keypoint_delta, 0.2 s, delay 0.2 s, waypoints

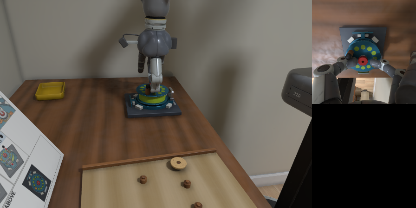R 2 274 657, 0 100 0, -13 0 99, 32, tips 0 -29 158, 30 124 157, 0 26 160, -30 123 159. Base. Camera 1143, 2 46 89, 100 -5 0

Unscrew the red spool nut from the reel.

R501501498456499510544499491t500499500i500500501m500501500r500502498 B500500500
